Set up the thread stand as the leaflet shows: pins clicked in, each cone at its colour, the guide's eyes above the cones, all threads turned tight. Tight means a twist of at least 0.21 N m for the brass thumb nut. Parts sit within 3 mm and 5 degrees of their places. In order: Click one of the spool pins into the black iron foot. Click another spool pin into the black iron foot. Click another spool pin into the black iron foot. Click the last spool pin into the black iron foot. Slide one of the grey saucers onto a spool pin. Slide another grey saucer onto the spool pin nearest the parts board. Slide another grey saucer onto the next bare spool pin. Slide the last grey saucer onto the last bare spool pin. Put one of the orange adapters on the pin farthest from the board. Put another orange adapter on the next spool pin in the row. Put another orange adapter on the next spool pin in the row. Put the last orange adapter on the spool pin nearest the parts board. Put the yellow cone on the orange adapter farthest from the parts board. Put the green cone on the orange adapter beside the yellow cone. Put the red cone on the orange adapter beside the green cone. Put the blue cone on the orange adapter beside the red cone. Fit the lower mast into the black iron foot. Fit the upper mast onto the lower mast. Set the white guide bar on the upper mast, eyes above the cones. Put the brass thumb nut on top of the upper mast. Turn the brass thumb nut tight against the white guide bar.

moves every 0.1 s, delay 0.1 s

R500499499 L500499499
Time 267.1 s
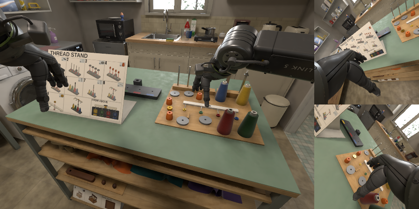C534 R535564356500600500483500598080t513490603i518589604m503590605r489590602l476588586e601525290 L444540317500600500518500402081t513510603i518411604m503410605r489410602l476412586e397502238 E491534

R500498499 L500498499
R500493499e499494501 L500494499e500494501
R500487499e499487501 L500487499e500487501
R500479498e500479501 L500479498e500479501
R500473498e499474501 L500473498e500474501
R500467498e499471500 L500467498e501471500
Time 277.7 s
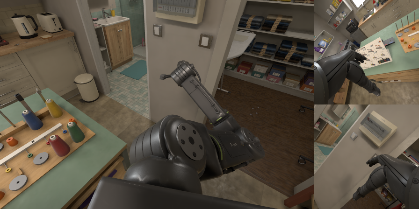C542 R526594407509587549515450585080t513489603i520589604m505590605r491534556l482533550e561597310 L397536205500600500599500484081t513510603i518411604m503410605r489410602l476412586e456498134 E420542

R500499498
R500498498
hold
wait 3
B501499504
B503498512
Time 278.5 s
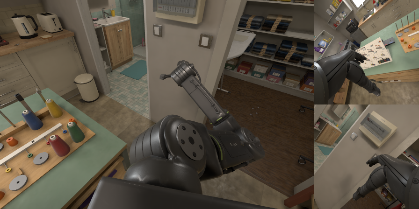C542 R526593407509587549515450585080t513489603i520589604m505590605r491534556l482533550e561597310 L397536205500600500599500484081t513510603i518411604m503410605r489410602l476412586e456498134 E420542

B506496522
B508495531
R499500500 B510493540
B512492548
B515490556
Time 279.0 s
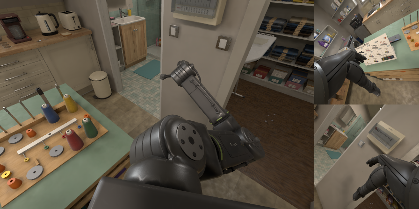C542 R526593407509587549515450585080t513489603i520589604m505590605r491534556l482533550e563597309 L397536205500600500599500484081t513510603i518411604m503410605r489410602l476412586e455498134 E420542

B517489563
B518488569
B519488574
B521487578
B522487582
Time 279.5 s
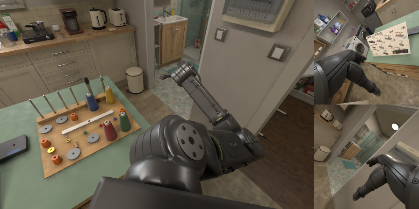C542 R526594407509587549515450585080t513489603i520589604m505590605r491534556l482533550e564597307 L397536205500600500599500484081t513510603i518411604m503410605r489410602l476412586e454498134 E420542

B522487584
B522487584
B522486584
B522486583
B521487581
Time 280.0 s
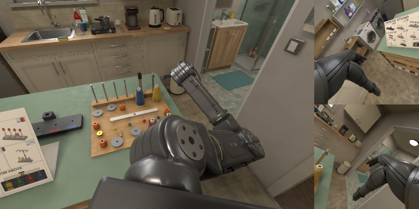C542 R526594407509587549515450585080t513489603i520589604m505590605r491534556l482533550e564597307 L397536205500600500599500484081t513510603i518411604m503410605r489410602l476412586e454498135 E420542

B521487577
B519488572
B518489566
B516490560
B514491553
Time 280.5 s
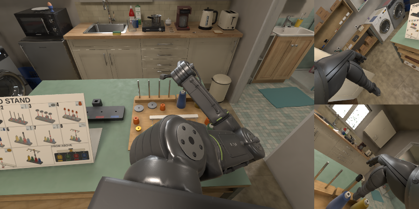C542 R526594407509587549515450585080t513489603i520589604m505590605r491534556l482533550e564597308 L397536205500600500599500484081t513510603i518411604m503410605r489410602l476412586e455498134 E420542

B511492545
B509494537
B507495528
B505497518
B502498508
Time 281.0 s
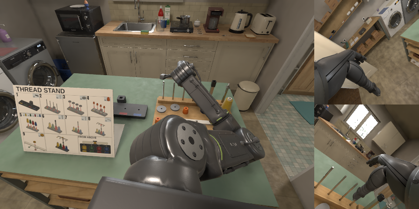C542 R526594407509587549515450585080t513489603i520589604m505590605r491534556l482533550e562597309 L397536205500600500599500484081t513510603i518411604m503410605r489410602l476412586e456498134 E420542

hold
hold
hold
hold
hold
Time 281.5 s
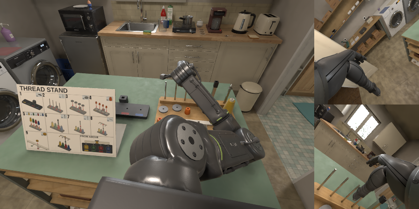C542 R526594407509587549515450585080t513489603i520589604m505590605r491534556l482533550e561597310 L397536205500600500599500484081t513510603i518411604m503410605r489410602l476412586e456498134 E420542

Rt500501500i500496501m500498500
Rt500507501i500490501m500493500
Rt500511501i500486501m500488500
Rt500515501i500488500m500488500
Rt500513500i500489500m500488500
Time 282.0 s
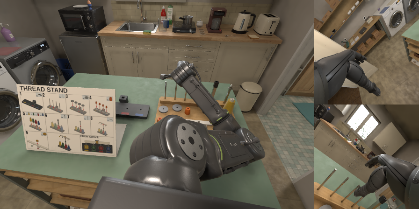C542 R526594407509587549515450585068t513498604i520577606m505580605r491534556l482533550e561597310 L397536205500600500599500484081t513510603i518411604m503410605r489410602l476412586e456498134 E420542

Rt500512500i500489500m500488500
Rt500513500i500489500m500488500
Rt500513500i500488500m500488500
Rt500510500i500494500m500489500
Rt500503500i500495500m500495500
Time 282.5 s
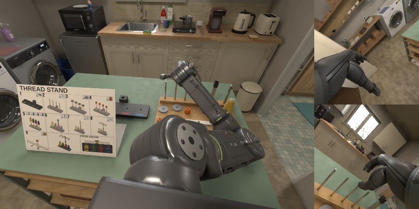C542 R526594407509587549515450585030t513518605i520560606m505562605r491534556l482533550e561597310 L397536205500600500599500484081t513510603i518411604m503410605r489410602l476412586e456498134 E420542

Rt500503500m500496500
Rt500505499i500495499m500497499r500500499
Rt500501500i500499500m500499500r501500500
Rt500501500
Rt500499500i500502500
Rr499500500
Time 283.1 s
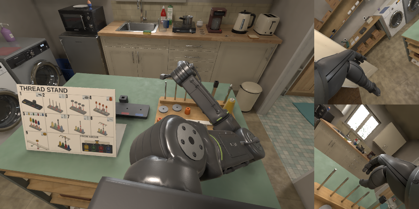C542 R526594407509587549515450585021t513522604i520556605m505557605r492534556l482533550e561597310 L397536205500600500599500484081t513510603i518411604m503410605r489410602l476412586e456498134 E420542

Rr499500500
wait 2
R506499500499501500500
R513499502498501500500
R527499506496503500500
R539499509494504500500e500499501
R552499512492505500500e501496503
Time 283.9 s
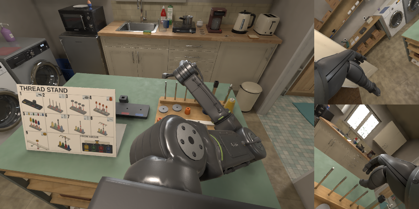C542 R529594408509588547516452586022t513522604i520557605m505557605r491533556l482533550e562596310 L397536205500600500599500484081t513510603i518411604m503410605r489410602l476412586e456498134 E420542

R559499514491506500500e504490505
R560503514490506500500
R555509513490507500500e502490509
R544522510490507500500e494502510
R530535508490507500500e490509509
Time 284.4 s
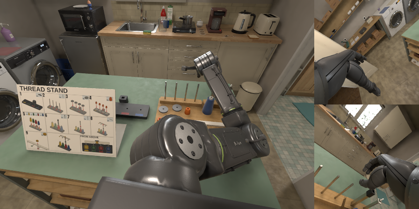C542 R552595414512593534523464590022t513522604i520557605m505557605r491533556l482533550e563592312 L397537205500600500599500484081t513510603i518411604m503410605r489410602l476412586e456498134 E420542

R516549505490507499500
R507558502490507499500
R502558501491507499500
R500553500492506500500
R500540499493504500500
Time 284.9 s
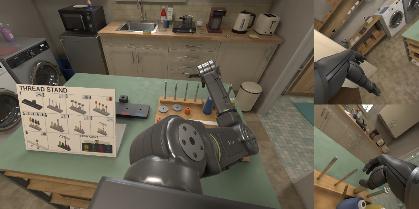C542 R560615416515597519532477592022t513522604i520557605m505557605r491533556l482533550e558597314 L397536205500600500599500484081t513510603i518411604m503410605r489410602l476412586e456498134 E420542

R499526499
R500513499498501500500
hold
hold
hold
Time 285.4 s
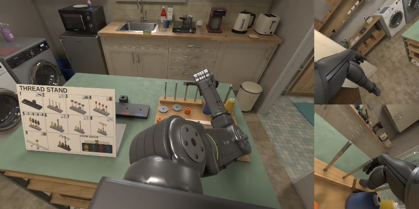C542 R560626416516598512536483592022t513522604i520557605m505557605r491533556l482533550e555599315 L397536205500600500599500484081t513510603i518411604m503410605r489410602l476412586e456498134 E420542

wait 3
R498500500
R495501502
R490503504
R486504506
R485506506
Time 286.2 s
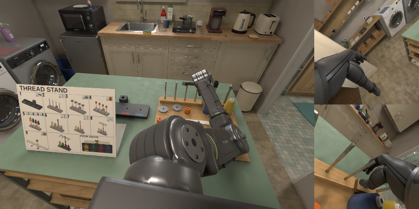C542 R558627417516598512536483592022t513522604i520557605m505557605r491533556l482533550e555600316 L397536205500600500599500484081t513510603i518411604m503410605r489410602l476412586e456498134 E420542

R487507505
R492507503
R496505501500500500500
hold
R500501499
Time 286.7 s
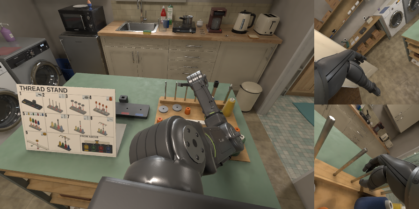C542 R554630419516598512536483592022t513522604i520557605m505557605r491533556l482533550e552601318 L397536205500600500599500484081t513510603i518411604m503410605r489410602l476412586e456498134 E420542

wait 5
Rt500504500i500496500m500495500
hold
Rt500504500i500496500m500495500
Rt500504500i500496500m500495500
Ri500496500m500495500
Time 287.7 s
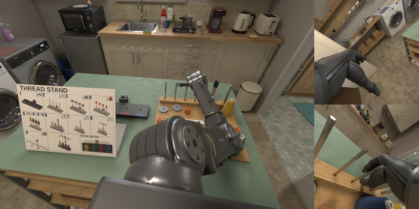C542 R554630419516598512536483592014t513526604i520553605m505552605r491533556l482533550e552601319 L397536205500600500599500484081t513510603i518411604m503410605r489410602l476412586e456498134 E420542

Rt500503500i500495500m500494500
Rt500504500i500495500m500494500
Ri500495500m500494500
Rt500504500i500495500m500499499
Ri500495500
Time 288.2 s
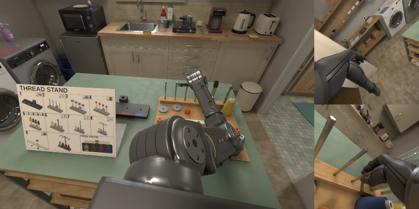C542 R554630419516598512536483592002t513531604i520546605m506545606r491533556l482533550e552601319 L397536205500600500599500484081t513510603i518411604m503410605r489410602l476412586e456498134 E420542

Rt500504499i499498499m499496498
Rt501508497i499497498m499493498r500500498l500501498
Rt501511496i498495497m499492497l501500498
Ri499496497r500500497l501500498
Rt501513496i499495497m500491496l501500498
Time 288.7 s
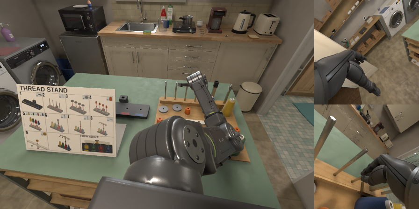C542 R554630419516598512536483592000t513532604i520543606m505543606r491533554l482533548e552601319 L397536205500600500599500484081t513510603i518411604m503410605r489410602l476412586e456498134 E420542

Rr500500498
R501500499r500500498l500500498
hold
Rr500500498l500500498
hold
Rr500500498l501499500
Ri498495498m499497498
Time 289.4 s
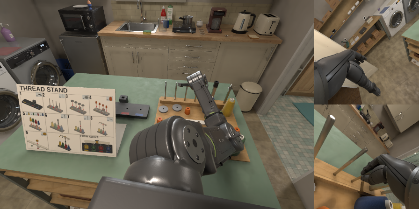C542 R554630419516598512536483592000t513533604i520544605m506540605r492533550l482533545e552601319 L397536205500600500599500484081t513510603i518411604m503410605r489410602l476412586e456498134 E420542

hold
hold
hold
Rt501511496
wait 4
R500497500
R500494500
R500487500
R500480499
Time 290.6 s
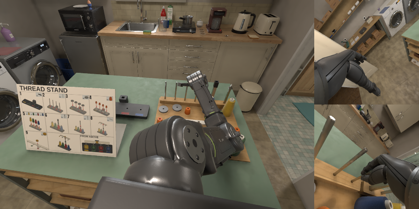C542 R554630419516598511536484592000t513534604i520545605m505540604r492533549l483532545e552601319 L397536205500600500599500484081t513510603i518411604m503410605r489410602l476412586e456498134 E420542

R498475497500499500500
R495473494500498500500e508491500
R486476487500494500500
R476481479500490500500
R464489469500485500500
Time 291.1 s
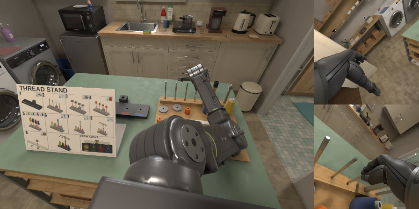C542 R552620417515598512534483593000t513534604i520545606m505540605r492533549l483532545e554598319 L397536205500600500599500484081t513510603i518411604m503410605r489410602l476412586e456498134 E420542

R454494462500481500500
R446498461500479500500
R442499464500478500500
R438500470499477501500e502504489
R435500476499477501500e499501498
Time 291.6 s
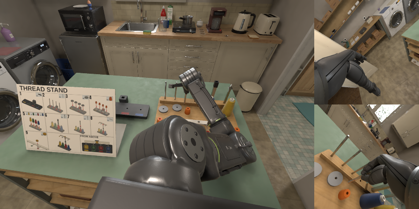C542 R533617404513598517509482598000t513535604i520545606m505540604r492533549l483532545e557602309 L397536205500600500599500484081t513510603i518411604m503410605r489410602l476412586e456498134 E420542

R433500482499477501500
R432501486499477501500
R431503491499477501500
R432505497500477501500
R432507505500477501500
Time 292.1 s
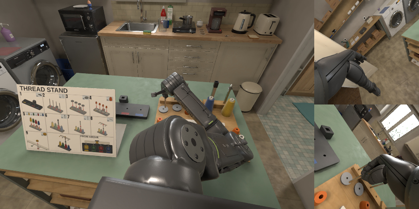C542 R506618396507598519477483596000t514536604i520545606m505540604r492533549l483532545e555603311 L397537205500600500599500484081t513510603i518411604m503410605r489410602l476412586e456498134 E420542

R435509510500478501500m500498499e480495534
R442510512500480501500
R452510511500483501500
R467508508500488501500i499496499
R480506505
